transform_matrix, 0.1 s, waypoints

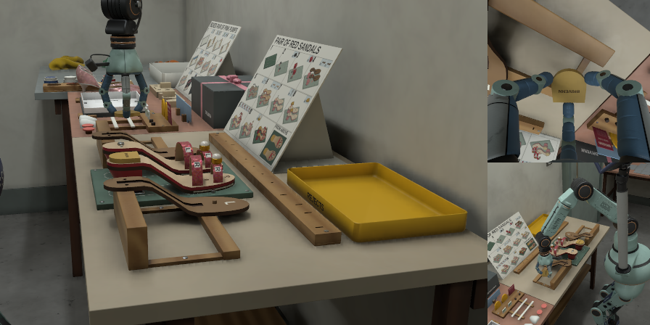R 337 356 94, 0 -1 -100, 4 100 -1, 49, tips 0 -33 146, 28 16 146, -28 16 146. Base. Camera 191 -1159 377, 27 92 -27, 96 -28 1
matrix: -0.999 0.045 -0.002 0.337 0.045 0.999 -0.008 0.356 0.001 -0.008 -1.000 0.094; gripper: 0.049; thumb: 0.000 -0.033 0.146; index: 0.028 0.016 0.146; middle: -0.028 0.016 0.146
base: 0.000 0.000 0.000

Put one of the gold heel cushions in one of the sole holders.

matrix: -1.000 0.010 0.002 0.343 0.010 1.000 0.004 0.375 -0.002 0.004 -1.000 0.054; gripper: 0.035; thumb: 0.000 -0.030 0.146; index: 0.026 0.015 0.146; middle: -0.026 0.015 0.146
base: -0.001 0.000 0.000
